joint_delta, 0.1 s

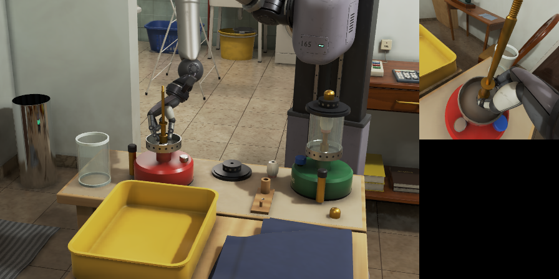R joints 129 33 0 114 18 34 19, 516 -271 125, 40 37 -84, 52 -85 -12, 9, tips 10 23 104, 13 52 105, 6 38 52, -8 36 46. Torso joints 826. Base. Camera 1799 521 720, -83 -42 -37, -46 89 2

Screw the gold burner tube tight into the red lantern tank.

R465369546480854602543491t507516495i502488495m500500500r500500500 B500500500
